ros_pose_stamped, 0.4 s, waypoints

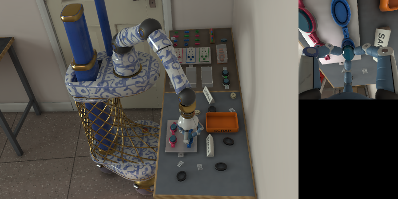R 397 -416 805, 0 0 -100, 76 -65 0, 30, tips 0 -23 132, 20 11 133, -20 11 133. Base. Camera 453 -1505 2035, -14 73 -67, 99 10 -11
pose: {position: {x: 0.3973, y: -0.4163, z: 0.8049}, orientation: {x: 0.907, y: 0.420, z: 0.000, w: 0.002}}
gripper: {position: 0.0297}
thumb: {thumb_x: 0.0000, thumb_y: -0.0233, thumb_z: 0.1322}
index: {index_x: 0.0199, index_y: 0.0107, index_z: 0.1330}
middle: {middle_x: -0.0199, middle_y: 0.0109, middle_z: 0.1328}
base: {forward: 0.0000, left: 0.0000, turn_left: 0.000}

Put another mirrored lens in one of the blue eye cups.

pose: {position: {x: 0.3981, y: -0.4139, z: 0.7896}, orientation: {x: 0.909, y: 0.416, z: 0.003, w: -0.001}}
gripper: {position: 0.0146}
thumb: {thumb_x: 0.0000, thumb_y: -0.0188, thumb_z: 0.1295}
index: {index_x: 0.0109, index_y: 0.0071, index_z: 0.1276}
middle: {middle_x: -0.0119, middle_y: 0.0072, middle_z: 0.1277}
